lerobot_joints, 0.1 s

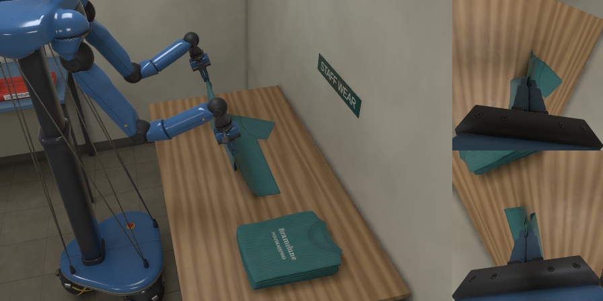R joints 12 22 93 3 -101 -101, 599 -315 260, 25 0 -97, -97 0 -25, 5. L joints 11 21 94 3 -100 -101, 599 306 257, 26 0 -97, 97 -1 26, 7. Torso joints 832. Base. Camera 301 -1732 1389, 15 78 -61, 98 -21 -3
{"right_j1.pos": 12.3, "right_j2.pos": 22.0, "right_j3.pos": 93.4, "right_j4.pos": 3.3, "right_j5.pos": -101.1, "right_j6.pos": -101.2, "right_grip.pos": 6, "left_j1.pos": 11.2, "left_j2.pos": 21.3, "left_j3.pos": 93.9, "left_j4.pos": 3.0, "left_j5.pos": -100.5, "left_j6.pos": -100.7, "left_grip.pos": 7, "t1.pos": 831.7, "forward.pos": 0.0, "left.pos": 0.0, "turn_left.pos": 0.0}

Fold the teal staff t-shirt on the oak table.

{"right_j1.pos": 12.5, "right_j2.pos": 20.8, "right_j3.pos": 93.9, "right_j4.pos": 3.4, "right_j5.pos": -100.0, "right_j6.pos": -101.5, "right_grip.pos": 7, "left_j1.pos": 11.4, "left_j2.pos": 20.1, "left_j3.pos": 94.7, "left_j4.pos": 3.1, "left_j5.pos": -99.6, "left_j6.pos": -100.4, "left_grip.pos": 8, "t1.pos": 831.7, "forward.pos": 0.0, "left.pos": 0.0, "turn_left.pos": 0.0}
